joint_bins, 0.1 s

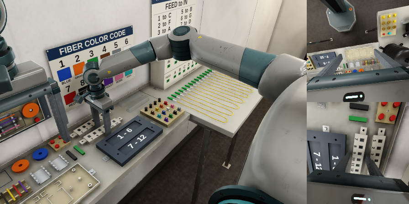R joints 93 13 -110 71 -81 73 -34, 709 -60 21, 0 0 -100, 100 -1 0, 62. L joints 125 53 -98 122 119 -96 70, 453 261 316, 0 0 -100, 0 100 0, 128. Torso joints 751. Base. Camera 98 319 627, 54 -63 -56, -76 -65 0

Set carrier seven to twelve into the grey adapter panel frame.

128 128 128 127 128 128 128 44 128 128 128 128 128 128 128 255 128 128 128 128
